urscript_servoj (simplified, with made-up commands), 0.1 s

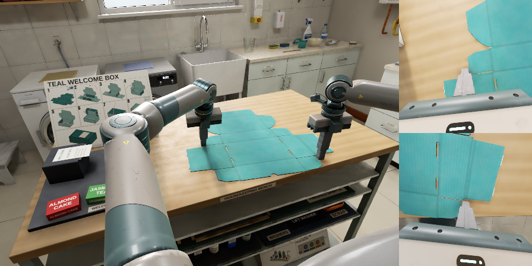R joints 95 58 -89 106 -86 94 -127, 576 -363 12, 0 0 -100, -10 -99 0, 0. L joints 96 10 -94 63 -95 79 -132, 796 22 15, 27 -3 -96, -10 -99 0, 0. Torso joints 568. Base. Camera 17 220 539, 84 -20 -51, -26 -97 -5
right: servoj([1.6532, 1.0183, -1.5502, 1.8427, -1.5084, 1.6449, -2.2105])
right: rq_move(255)
left: servoj([1.6695, 0.1712, -1.6407, 1.0999, -1.6594, 1.3799, -2.2980])
left: rq_move(255)
set_torso([0.568])
set_base([0.000, 0.000, 0.0000])

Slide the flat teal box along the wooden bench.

right: servoj([1.6518, 0.9806, -1.5481, 1.8450, -1.5067, 1.6445, -2.1966])
left: servoj([1.6754, 0.2265, -1.6475, 1.1843, -1.6629, 1.3916, -2.2440])
left: rq_move(254)
set_base([0.000, 0.000, -0.0008])
